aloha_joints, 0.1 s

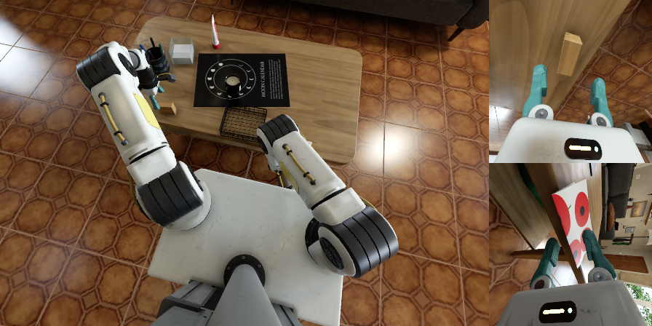R joints -41 94 -6 111 36 -86 -69, 390 -98 5, 94 0 -34, 34 0 94, 36. L joints 46 69 14 67 -18 47 -108, 465 492 104, -1 0 -100, -98 -18 1, 68. Torso joints 392. Camera -3 15 847, 35 9 -93, 24 -97 0
[0.804, 1.197, 0.244, 1.163, -0.317, 0.820, -1.883, 0.94, -0.722, 1.646, -0.109, 1.939, 0.631, -1.506, -1.203, 0.50, 0.392]

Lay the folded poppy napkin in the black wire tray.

[0.804, 1.196, 0.243, 1.164, -0.317, 0.820, -1.882, 0.94, -0.717, 1.641, -0.115, 1.928, 0.625, -1.490, -1.205, 0.49, 0.391]
